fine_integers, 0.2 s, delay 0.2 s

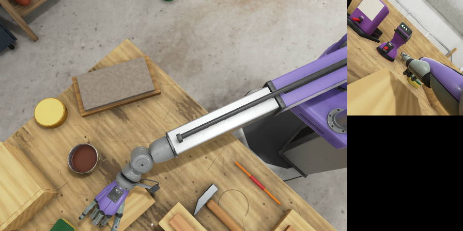R 296 948 29, -3 54 -84, -13 83 54, 0, tips 64 95 80, 21 82 123, 4 85 123, -13 79 119, -38 117 85. Camera 186 768 999, 19 -21 -96, -71 -70 1
29552,94813,2883,-2110,29984,8923,0,6414,9527,7990,2050,8160,12299,391,8506,12277,-1256,7933,11926,-3835,11656,8514

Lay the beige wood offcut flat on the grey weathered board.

29498,94845,2061,-2112,29984,8917,0,6416,9523,7991,2147,8586,12297,385,8456,12272,-1262,7883,11914,-3831,11785,8489
